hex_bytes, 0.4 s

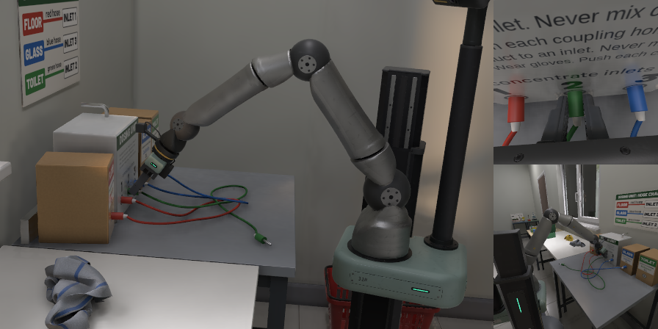R -267 557 1598, -58 82 5, 8 0 100, 17. Base. Camera 615, 2 28 96, 100 -6 0

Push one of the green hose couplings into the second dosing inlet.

7FD7FF8027FC7F7800B1D800800800
